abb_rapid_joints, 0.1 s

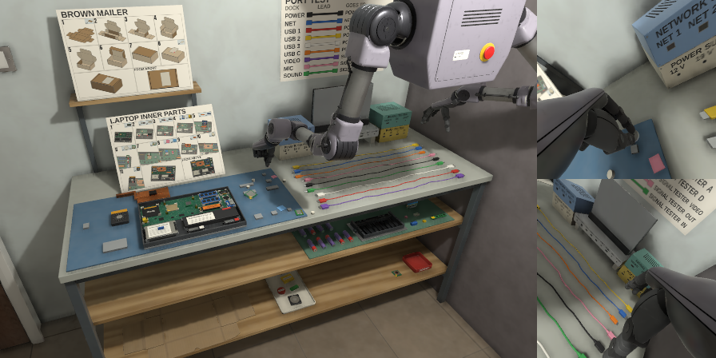R joints -37 44 125 26 -44 13, 320 -371 173, 0 0 -100, 97 25 0, 96, tips 15 -12 123, 26 105 124, 5 106 125, -16 106 122, -40 102 103. L joints -2 9 85 -1 -47 17, 466 359 57, 0 0 -100, -97 -23 0, 0, tips 14 -39 125, 21 -53 126, 5 -45 62, -12 -42 56, -28 -40 51. Torso joints 628. Base. Camera -831 858 814, 80 -31 -52, -36 -93 0
T_ROB_R: MoveAbsJ [-37.1,43.5,125.1,25.9,-44.2,13.3], vmax, fine, tool0;
T_ROB_R: g_MoveTo 96.0;
T_ROB_R: Set_thumb [15.0,-12.0,123.1];
T_ROB_R: Set_index [25.9,105.5,124.4];
T_ROB_R: Set_middle [5.0,106.3,125.3];
T_ROB_R: Set_ring [-16.1,106.2,121.7];
T_ROB_R: Set_little [-39.7,102.0,103.2];
T_ROB_L: MoveAbsJ [-2.0,9.1,84.6,-1.4,-47.1,17.3], vmax, fine, tool0;
T_ROB_L: g_MoveTo 0.0;
T_ROB_L: Set_thumb [13.6,-38.7,124.6];
T_ROB_L: Set_index [20.9,-52.6,125.6];
T_ROB_L: Set_middle [5.0,-44.7,62.5];
T_ROB_L: Set_ring [-11.7,-42.3,56.0];
T_ROB_L: Set_little [-27.6,-39.5,51.5];
Set_torso [628.4];
Set_base [0.0,0.0,0.0];

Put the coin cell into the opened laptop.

T_ROB_R: MoveAbsJ [-37.0,43.3,125.1,25.7,-44.3,13.1], vmax, fine, tool0;
T_ROB_R: Set_thumb [15.0,-11.9,123.1];
T_ROB_R: Set_index [25.9,105.4,124.4];
T_ROB_R: Set_middle [5.0,106.2,125.3];
T_ROB_R: Set_ring [-16.1,106.2,121.8];
T_ROB_L: MoveAbsJ [-6.8,16.4,87.3,5.6,-45.1,17.9], vmax, fine, tool0;
T_ROB_L: Set_thumb [16.6,-52.1,119.8];
T_ROB_L: Set_index [19.9,-40.1,120.0];
T_ROB_L: Set_middle [5.0,-44.7,62.4];
T_ROB_L: Set_ring [-11.6,-42.4,55.9];
T_ROB_L: Set_little [-27.4,-39.6,51.4];
